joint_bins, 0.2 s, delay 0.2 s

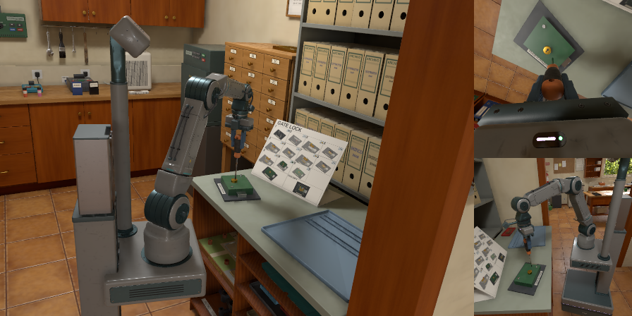R joints -46 22 7 82 -3 76 6, 386 414 225, 0 0 -100, 75 -67 0, 32. Torso joints 391. Base. Camera -33 -1118 750, 25 91 -35, 97 -24 7

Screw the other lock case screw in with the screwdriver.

137 137 143 116 119 133 53 51 128 128 128 128
